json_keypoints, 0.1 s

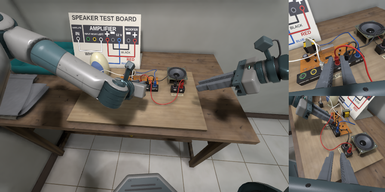R 457 -242 956, 43 57 -70, 80 -60 0, 19. L 568 -6 876, 76 -31 -57, -37 -93 0, 19. Camera 132 -6 1291, 65 -3 -76, -5 -100 0
{"right": {"points": [404.7, -309.9, 1040.1, 441.0, -230.3, 955.7, 472.1, -253.7, 955.9]}, "left": {"points": [476.8, 30.8, 944.5, 561.0, -24.0, 876.1, 575.5, 12.1, 876.1]}}

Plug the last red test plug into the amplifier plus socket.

{"right": {"points": [404.4, -310.0, 1040.2, 440.7, -230.4, 955.9, 471.8, -253.8, 956.1]}, "left": {"points": [464.9, 36.6, 954.5, 549.3, -18.2, 886.2, 563.7, 17.9, 886.1]}}
